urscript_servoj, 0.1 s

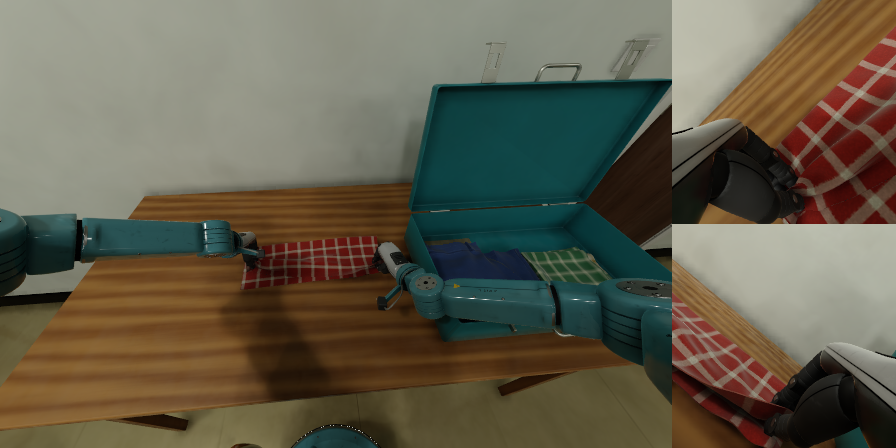R joints 64 38 -102 96 -22 -47 109, 554 -120 26, 42 19 -89, 88 17 45, 0, tips 14 37 125, 22 49 125, 3 48 126. L joints 89 40 -119 89 43 -45 84, 556 242 23, -9 -1 -100, -99 -9 9, 0, tips 15 -37 125, 22 -50 125, 4 -51 126. Torso joints 299. Base. Head 0 46. Camera 152 0 596, 70 0 -72, 0 -100 0
servoj([1.1136, 0.6667, -1.7721, 1.6797, -0.3796, -0.8184, 1.9104]) # right
rq_move(255) # right
set_thumb([0.014, 0.037, 0.125]) # right
set_index([0.022, 0.049, 0.125]) # right
set_middle([0.003, 0.048, 0.126]) # right
servoj([1.5529, 0.6969, -2.0757, 1.5565, 0.7526, -0.7852, 1.4665]) # left
rq_move(255) # left
set_thumb([0.015, -0.037, 0.125]) # left
set_index([0.022, -0.050, 0.125]) # left
set_middle([0.004, -0.051, 0.126]) # left
set_torso([0.299])
set_base([0.000, 0.000, 0.0000])
set_head([0.0003, 0.7970])

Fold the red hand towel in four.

servoj([1.1082, 0.6664, -1.7697, 1.6781, -0.3890, -0.8198, 1.9164]) # right
rq_move(254) # right
set_thumb([0.016, 0.051, 0.121]) # right
set_index([0.021, 0.041, 0.122]) # right
set_middle([0.004, 0.044, 0.124]) # right
servoj([1.5343, 0.7114, -2.0647, 1.5810, 0.6719, -0.7933, 1.5207]) # left
set_thumb([0.016, -0.049, 0.121]) # left
set_index([0.021, -0.043, 0.122]) # left
set_middle([0.004, -0.048, 0.124]) # left
set_head([0.0003, 0.7957])
